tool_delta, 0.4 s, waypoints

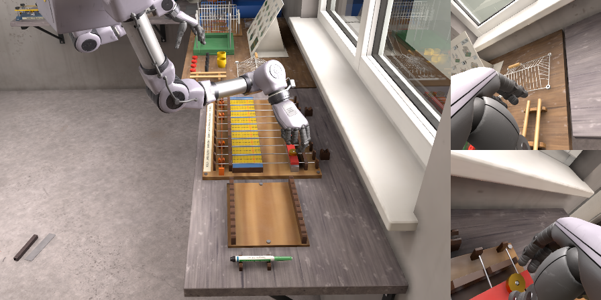R 200 674 1094, 1 100 0, 59 -1 -81, 34, tips 15 22 124, 23 71 125, 5 71 126, -11 40 66, -27 37 59. L -150 553 1686, 0 100 0, -86 0 -51, 96, tips 15 12 123, 26 -105 124, 5 -106 125, -16 -106 122, -40 -102 103. Base. Camera 743, -1 53 85, 100 1 0

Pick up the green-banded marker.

R500500500500500500501t500500500i500500500m500500500r500500500l500500500 L500500500t500500500i500500500m500500500 B500510485
